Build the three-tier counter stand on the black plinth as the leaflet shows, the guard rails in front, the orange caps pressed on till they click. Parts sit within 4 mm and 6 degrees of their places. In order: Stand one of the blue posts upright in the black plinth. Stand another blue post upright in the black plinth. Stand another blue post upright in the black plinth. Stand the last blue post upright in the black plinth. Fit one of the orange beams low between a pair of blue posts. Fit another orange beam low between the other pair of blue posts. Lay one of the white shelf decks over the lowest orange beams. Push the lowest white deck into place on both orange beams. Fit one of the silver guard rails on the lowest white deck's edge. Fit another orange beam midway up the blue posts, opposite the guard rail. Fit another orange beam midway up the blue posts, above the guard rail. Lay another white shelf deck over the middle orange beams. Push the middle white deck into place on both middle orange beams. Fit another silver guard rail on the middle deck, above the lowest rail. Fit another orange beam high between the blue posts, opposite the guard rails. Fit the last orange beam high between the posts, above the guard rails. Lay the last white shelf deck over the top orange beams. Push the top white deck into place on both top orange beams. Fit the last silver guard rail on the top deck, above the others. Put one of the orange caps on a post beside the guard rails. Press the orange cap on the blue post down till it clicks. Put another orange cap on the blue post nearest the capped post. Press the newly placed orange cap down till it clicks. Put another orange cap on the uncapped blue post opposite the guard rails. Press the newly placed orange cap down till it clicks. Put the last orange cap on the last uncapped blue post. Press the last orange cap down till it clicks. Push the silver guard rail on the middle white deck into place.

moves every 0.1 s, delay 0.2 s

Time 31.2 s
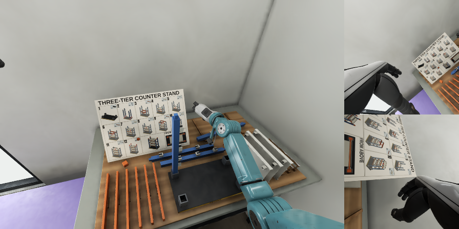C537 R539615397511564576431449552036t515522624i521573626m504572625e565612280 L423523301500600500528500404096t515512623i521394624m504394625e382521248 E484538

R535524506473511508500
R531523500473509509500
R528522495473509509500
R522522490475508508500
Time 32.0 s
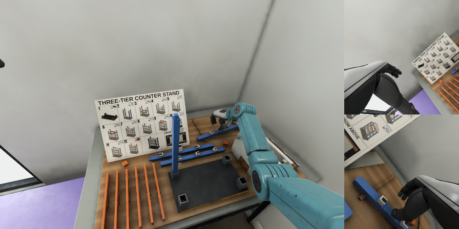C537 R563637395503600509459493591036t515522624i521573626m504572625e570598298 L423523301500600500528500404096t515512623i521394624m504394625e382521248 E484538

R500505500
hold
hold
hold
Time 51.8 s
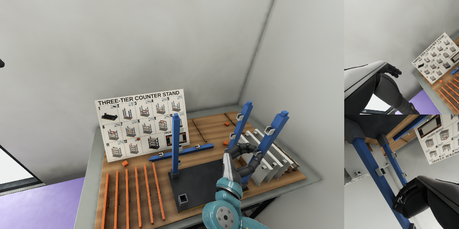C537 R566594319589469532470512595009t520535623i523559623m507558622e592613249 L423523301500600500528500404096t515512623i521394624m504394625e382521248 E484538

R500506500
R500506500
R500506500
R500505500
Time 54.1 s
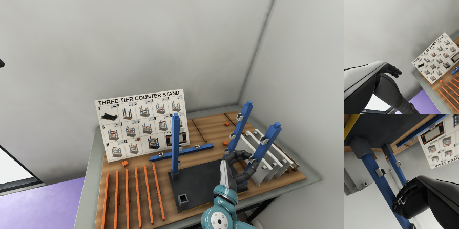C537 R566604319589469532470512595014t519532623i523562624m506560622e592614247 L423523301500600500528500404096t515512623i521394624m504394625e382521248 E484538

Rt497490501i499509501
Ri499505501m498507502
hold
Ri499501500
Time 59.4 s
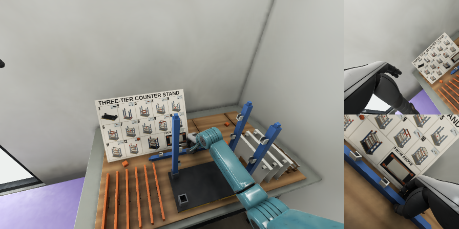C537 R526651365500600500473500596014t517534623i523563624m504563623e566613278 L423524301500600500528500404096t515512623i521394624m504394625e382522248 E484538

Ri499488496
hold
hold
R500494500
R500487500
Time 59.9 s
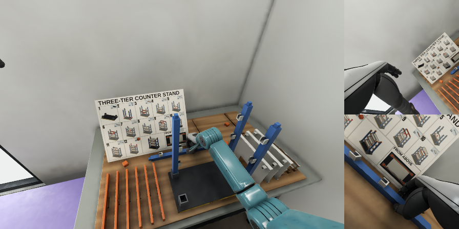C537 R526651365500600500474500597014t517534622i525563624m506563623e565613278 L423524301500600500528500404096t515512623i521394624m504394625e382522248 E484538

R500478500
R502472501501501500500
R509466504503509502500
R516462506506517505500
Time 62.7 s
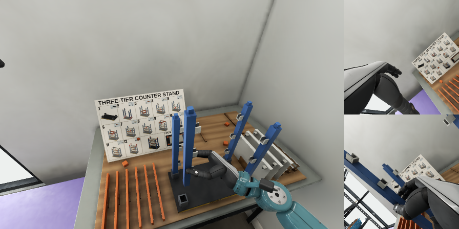C537 R513599307401501484484497599014t517533622i525562624m506563623e603605230 L423523301500600500528500404096t515512623i521394624m504394625e382521248 E484538

R500510499
hold
hold
hold
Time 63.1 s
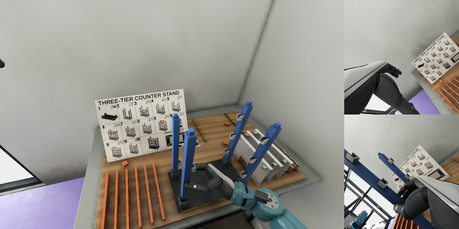C537 R512609303402499478478499598014t517533622i525562624m506563623e597608227 L422523301500600500528500404096t515512623i521394624m504394625e382521248 E484538

R500500500
R500501500498501500500
R499503500497501501500
R499503500
R500503500498500501500
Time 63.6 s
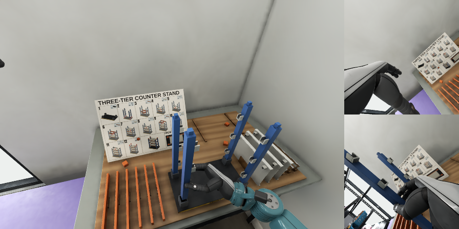C537 R512609303402499479479500598014t517533622i525562624m506563623e598608227 L423523301500600500528500404096t515512623i521394624m504394625e382521248 E484538

R500503500
R500503499
R500502500
R500503500
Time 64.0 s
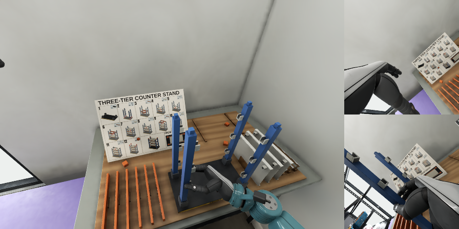C537 R512611303402497479479502598014t517533622i525562624m506563623e597608226 L423523301500600500528500404096t515512623i521394624m504394625e382521248 E484538

R500504500
R500505500
R500506500
R500506500
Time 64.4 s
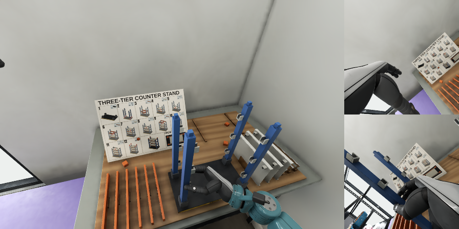C537 R512612303402497479479502598014t517533622i525562624m506563623e596609226 L423523301500600500528500404096t515512623i521394624m504394625e382521248 E484538

R500506500
R500506500
R500506500
R500505499
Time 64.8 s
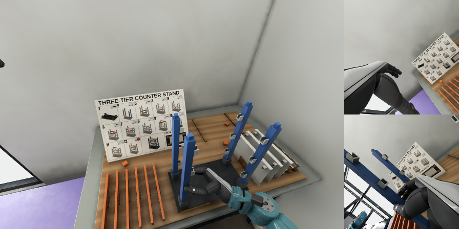C537 R512615303402497479479502598014t517533622i525562624m506563623e594609225 L423523301500600500528500404096t515512623i521394624m504394625e382521248 E484538

R500505499
R500506500
R500506501
R500505500
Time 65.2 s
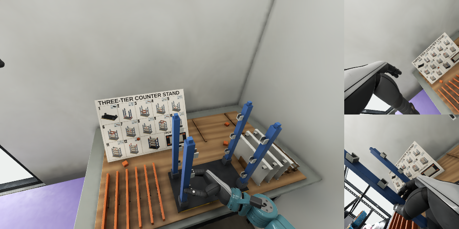C537 R512617303402497479479502598014t517533622i525562624m506563623e593610225 L423523301500600500528500404096t515512623i521394624m504394625e382521248 E484538

R500505500
R500506500
R500506500
R500504500
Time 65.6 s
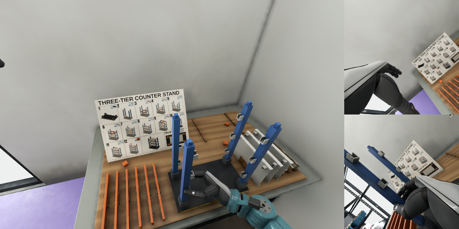C537 R512620303402497479479502598014t517533622i525562624m506563623e592610225 L423523301500600500528500404096t515512623i521394624m504394625e382521248 E484538

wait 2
R500501500t501512496i499494498m500495498
Rt499500500i500499500m500499500
Rt500499500i500501500m500501500
Rt500499500i500502500m500501500
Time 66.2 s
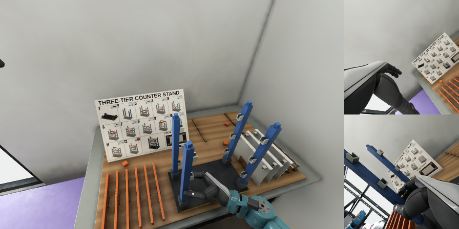C537 R512621303402497479479502598016t517532623i525563624m506564623e591611225 L423523301500600500528500404096t515512623i521394624m504394625e382521248 E484538

Rt500499500i500502500m500502500
Rt500498500i500503500m500503500
Rt499491501i499506501m500507501
Ri498506501m499507502
Rt499493501i497505501m499504502
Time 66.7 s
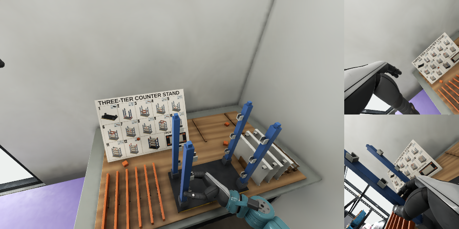C537 R512621303402497479479502598020t517530623i525566624m506566623e591611225 L423523301500600500528500404096t515512623i521394624m504394625e382521248 E484538

hold
Rm499501500
Ri499501500
R502500500
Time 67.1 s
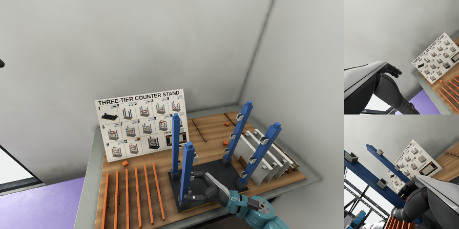C537 R512621303402497479479502598035t516522624i522572625m505572625e591611225 L423523301500600500528500404096t515512623i521394624m504394625e382521248 E484538

R506500501
R512500503
R518500504
R518500504
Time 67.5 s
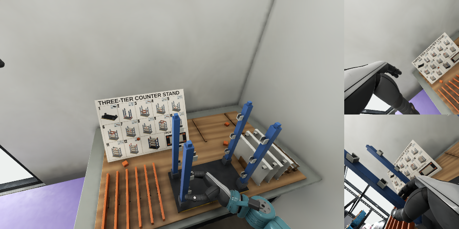C537 R513621304402497479479502598037t516521624i521573625m504573625e591611225 L423523301500600500528500404096t515512623i521394624m504394625e382521248 E484538

R514500503
R509501502
hold
hold
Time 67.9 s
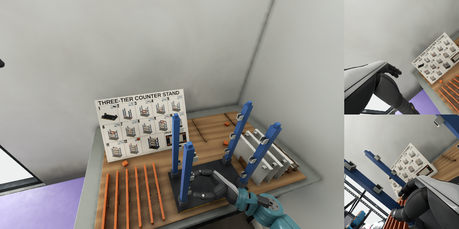C537 R520621305402498479479502598037t516521624i521573625m504573625e594610225 L423523301500600500528500404096t515512623i521394624m504394625e382521248 E484538

hold
hold
B497497500
B492491500
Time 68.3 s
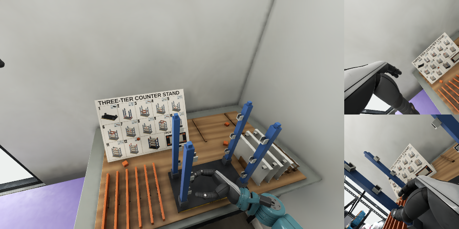C537 R521621305402497479479502598037t516521624i521573625m504573625e594609225 L423523301500600500528500404096t515512623i521394624m504394625e382521248 E484538

B484482500
B476474499
B469468499
B464462499
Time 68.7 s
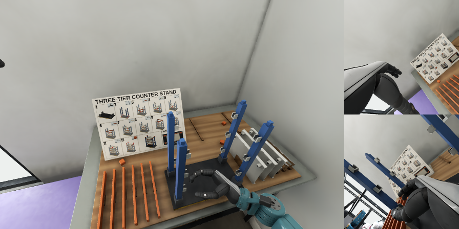C537 R521621305402498479479502598037t516521624i521573625m504573625e594609225 L423524301501600500528500404096t515512623i521394624m504394625e382521248 E484538

B461457499
B458454499
B456453499
B455453498
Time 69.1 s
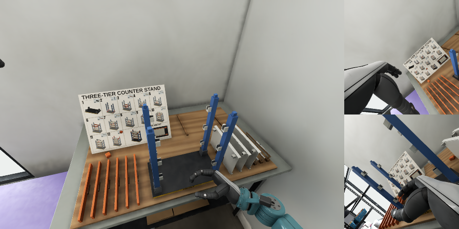C537 R521621305402497479479502598037t516521624i521573625m504573625e591609226 L423523301500600500528500404096t515512623i521394624m504394625e379521250 E484538

B457454498
B460456499
B464460499
B468466499
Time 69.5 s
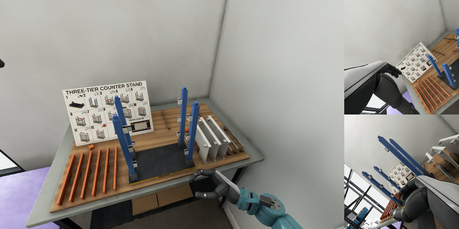C537 R521621305402497479479502598037t516521624i521573625m504573625e591610227 L423523301500600500528500404096t515512623i521394624m504394625e378521250 E484538

B474473499
B481480500
B489488500
hold
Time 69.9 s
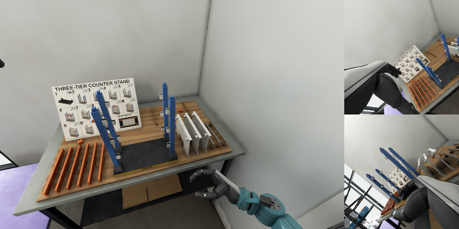C537 R521621305402497479479502598037t516521624i521573625m504573625e592610226 L422523301500600500528500404096t515512623i521394624m504394625e380521249 E484538

hold
hold
hold
hold
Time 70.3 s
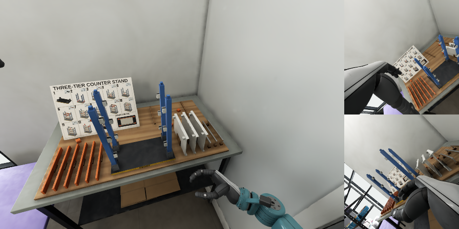C537 R521621305402498479479502598037t516521624i521573625m504573625e594609225 L423524301500600500528500404096t515512623i521394624m504394625e382521248 E484538

hold
hold
hold
R500504500e496505499 L500504500e500504501
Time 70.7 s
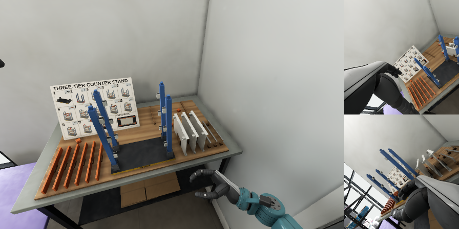C537 R521621305402497479479502598037t516521624i521573625m504573625e594609225 L423523301500600500528500404096t515512623i521394624m504394625e382521248 E484538

R500511500e493512498 L500511501e499510502
R500517501e492519497 L499518502e498517503
R500522501e492522498 L499522501e498520502
R500527500e491523498 L500527501e496523501
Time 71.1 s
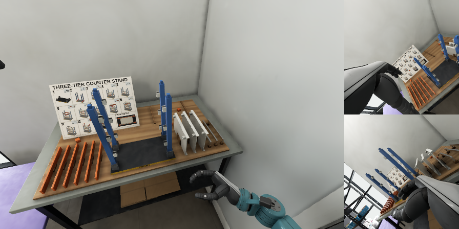C537 R521622305402497479479502598037t516521624i521573625m504573625e592609224 L423524301500600500528500404096t515512623i521394624m504394625e381521248 E484538

R500526500e492522499 L500526500e496522501
R500523500499500500500e494521499 L500523500499500500500e497520502
R500521500e496520499 L500521500e498519503
R500521500e496520499 L500521501e497520503
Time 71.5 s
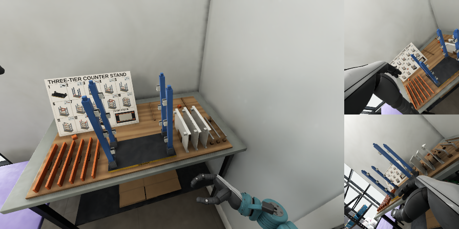C537 R522623302402497479479502598037t516521624i521573625m504573625e590609220 L423526298500600500528500404096t515512623i521394624m504394625e381521246 E484538

R500520500e497519499 L500520500e497519503
R500520500e497519499 L500520500e497519502
R500521500e496520500 L500521500e497520502
R500521500e496520500 L500521500e497520503
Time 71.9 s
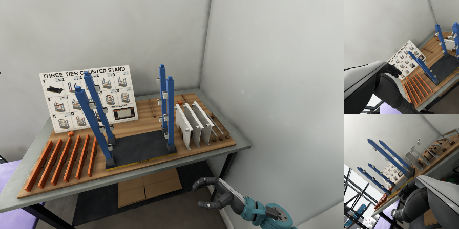C537 R523623299402497479479503598037t516521624i521573625m504573625e589609217 L424525295500600499528499404096t515512623i521394624m504394625e381520244 E484538

R500520500e496519500 L500520500e497519503
R500519500e496518499 L500519499e497518502
R500520500e496518500 L500519499e497518502
R500519500e496518499 L500518499e497517502
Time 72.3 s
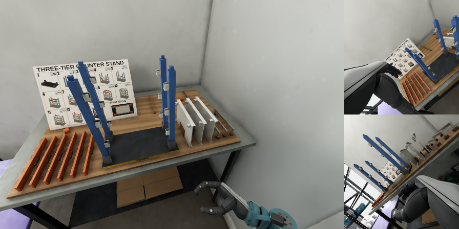C537 R524623295402497479479503598037t516521624i521573625m504573625e588608213 L425525292500600499528499404096t515512623i521394624m504394625e380519241 E484538

R500514500501500500500e497517499 L500514499e498515503
R500508499e498512498 L501508499501500500500e499510503
R500502499e498505499 L501502499
hold
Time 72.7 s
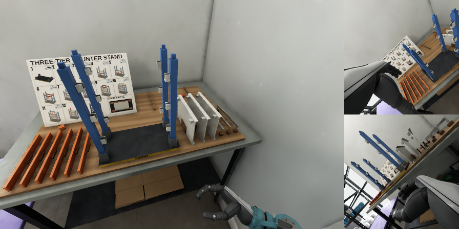C537 R525621291402498479479502598037t516521624i521573625m504573625e588607209 L426523287500600500528499404096t515512623i521394624m504394625e380517238 E484538

L500500499
hold
hold
L499501501
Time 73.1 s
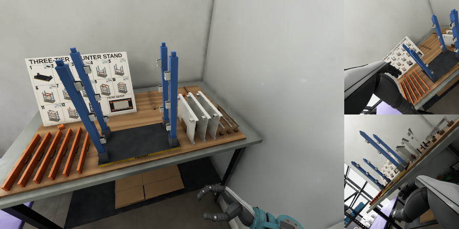C537 R525620291402498479479502598037t516521624i521573625m504573625e587607208 L427522287500600500528500404096t515512623i521394624m504394625e380518238 E484538

L495504504500498497500
L487509511501496493500
L476516518503492489500
L464523522504489486500e482526475
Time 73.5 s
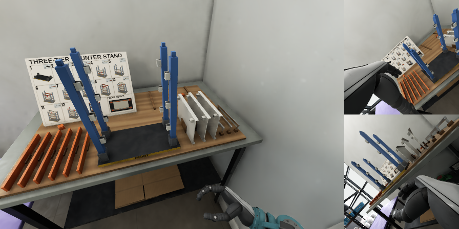C537 R525620291402497479479502598037t516521624i521573625m504573625e587607208 L425524288503600501530500404096t515512623i521394624m504394625e380519238 E484538

L453530523505485484500e480530465
L442536521506482485500e482531457
L434541516507480487500
L430542508507480490500
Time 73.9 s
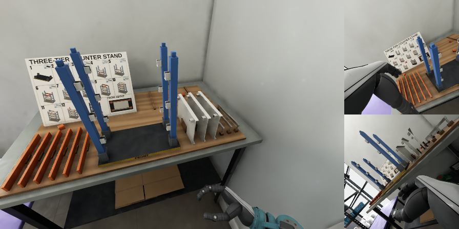C537 R525620291402498479479502598037t516521624i521573625m504573625e587607208 L406536298525596511549497413096t515512623i521394624m504394625e371532224 E484538

R500500500 L431541498507480494500
L437537491506482497500
L447531487504485499500
L461522488502490501500
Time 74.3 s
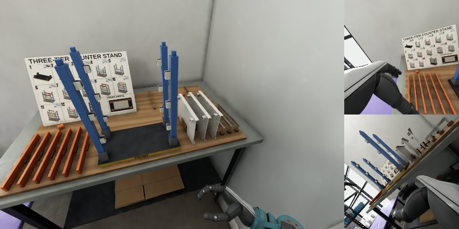C537 R525620291402498479479502598037t516521624i521573625m504573625e588607208 L378552299530591527571498430096t515512623i521394624m504394625e369541204 E484538

L478512492501494501500
L492505496
hold
L500500500
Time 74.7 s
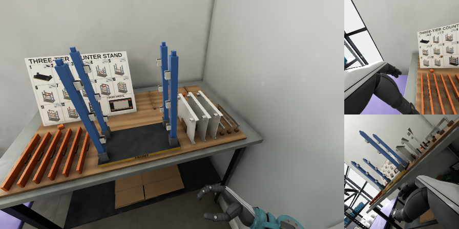C537 R525620291402498479479502598037t516521624i521573625m504573625e588607208 L367558296527591532578500437096t515512623i521394624m504394625e370542197 E484538

hold
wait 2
L500500498502502500500t500495501i500505501m500506500
L501502493504506500500t500489501i500511501m500511500
L504508484506511501500t500489501i500512501m500512500
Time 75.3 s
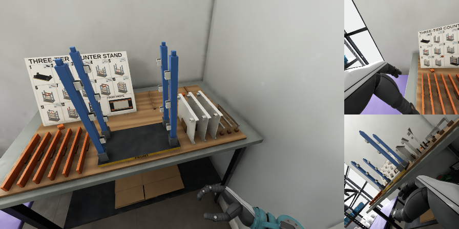C537 R525620291402497479479502598037t516521624i521573625m504573625e588607208 L367559296526591532578500437096t515512623i521395624m504394625e370542196 E484538

L509513476509516501500t500487500i500512500m500512500
L515518476511521502500t500488500i500511500m500512500
L519521481511525503500t500488500i500511500m500512500
L522522491511526505500t500488500i500511500m500512500
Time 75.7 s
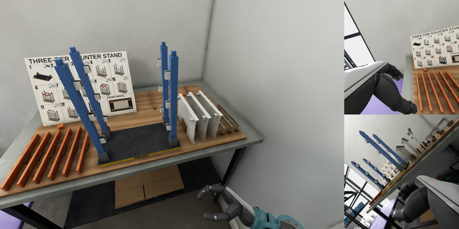C537 R525620291402497479479502598037t516521624i521573625m504573625e588607208 L370562288531588536565508424072t515497624i521410626m504409625e373542184 E484538

L522522498511526506500t500489500i500511500m500512500
L523521504511526507500t500490500i500512500m500512500
L524519509510526509500t500491500i500513500m500512500
L524519514509526511500t500491500i500506500m500505500
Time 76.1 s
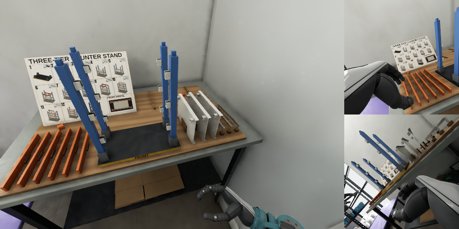C537 R525620291402498479479502598037t516521624i521573625m504573625e587607208 L379572285539585537531526409043t515483624i521424626m504425625e377542174 E484538

L524518517508526511500t500491500i500506500m500505500
L525517521507525512500t500496499i500506499m500503499
L525516523506525513500t502480494i499517495m500510497
L525516526506525514500t500497499i500502499m500501499
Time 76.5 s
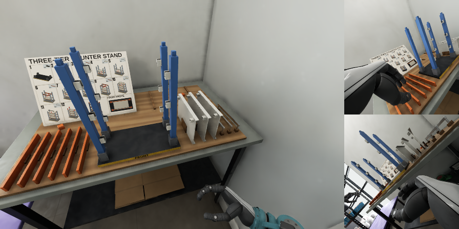C537 R525620291402498479479502598037t516521624i521573625m504573625e588607208 L390579291539586533491539408023t515472625i521435626m504434625e374545181 E484538

L525516529505525515500t501485495i500507497m500504498
L525516533504524516500t499508503i501491503m500497502
L525515536503524516500e499496559
L525515539501523516500i500493502
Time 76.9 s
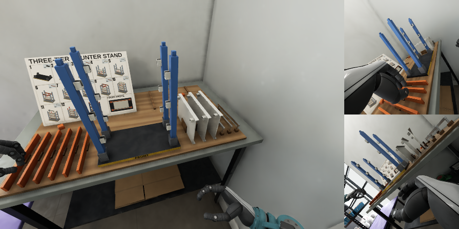C537 R525620291402498479479502598037t516521624i521573625m504573625e588607208 L400586303532591527451540422003t516460621i521444623m504439623e369546199 E484538

L524514543501523517500
L524516547500522518500
L524517550499521518500
L520517546498519516500
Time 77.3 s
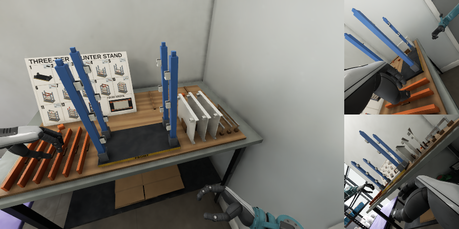C537 R525620291402498479479502598037t516521624i521573625m504573625e587607208 L410593320517597520420525445018t515470625i521436625m504436625e371545226 E484538

L515517538498516514500
L509515523498511511500e528499536
L504511510499507507500e516498519
L500504503500503503500
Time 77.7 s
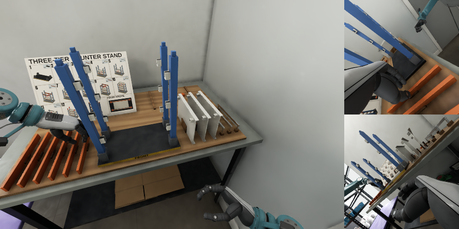C537 R525620291402498479479502598037t516521624i521573625m504573625e587607208 L417601337500599514405505468018t515470625i521436625m504436625e384546254 E484538

hold
hold
hold
L500507500
L500513500
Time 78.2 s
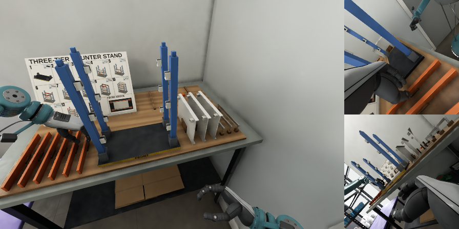C537 R525620291402497479479502598037t516521624i521573625m504573625e587607208 L417603339496599514404500473018t515470625i521436625m504436625e389545259 E484538

L500516500
L500514500
L500510500
hold
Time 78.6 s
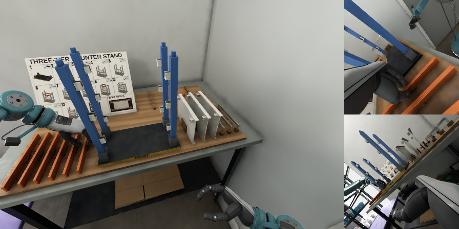C537 R525620291402498479479502598037t516521624i521573625m504573625e587607208 L417608339496599514404500472018t515470625i521436625m504436625e389549260 E484538

hold
hold
Lt502485497i500511497m500511495
Lt504477491i500512496
Lt504477491i500512496m501511495
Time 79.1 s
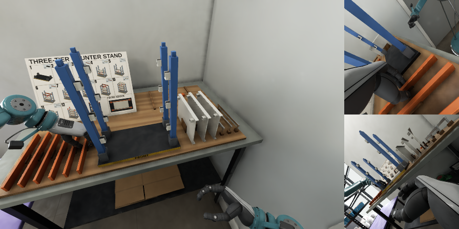C537 R525620291402498479479502598037t516521624i521573625m504573625e587607208 L417610339496599514404500472018t515470625i521436625m504436625e389549260 E484538

Lt503478489i500511495m501510494
Lt503478489
Lt502478489
Li499511495
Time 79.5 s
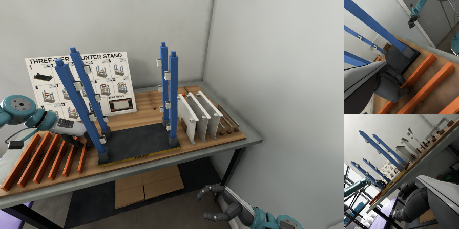C537 R525620291402498479479502598037t516521624i521573625m504573625e587607208 L417610339496599514404500472003t517461622i522443623m505443622e389549260 E484538

hold
hold
L501493499
L501487499
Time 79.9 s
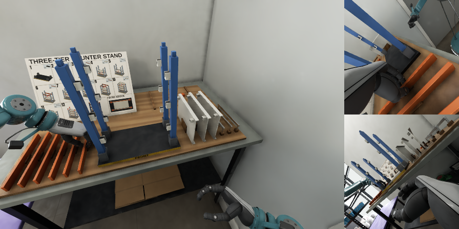C537 R525620291402498479479502598037t516521624i521573625m504573625e587607208 L417610339496599514404500472002t517460622i523443623m505443622e389549260 E484538

L500480500500499500500
L500479498499497500500
L502479488497492499500e488484485
L505480475495486497500e480480474
